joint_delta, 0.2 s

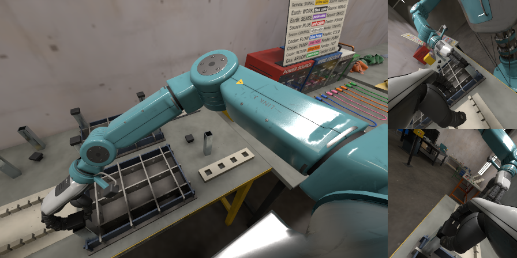R joints 96 4 -114 88 113 -23 -16, 378 144 167, -11 14 -98, 7 99 14, 30, tips 16 24 124, 22 69 126, 4 70 125. L joints 111 60 -121 84 -41 65 97, 460 317 226, 0 0 -100, 0 100 0, 46, tips 15 -16 124, 21 -77 125, 4 -77 126. Torso joints 402. Base. Head -31 44. Camera 110 -43 613, 62 -37 -70, -51 -86 0

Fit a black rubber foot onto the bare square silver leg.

R583426429516392519668485t501523494i499484496m501492498 L501500500500500500501501t500500500i500501500m500500500 B500500500 E501500
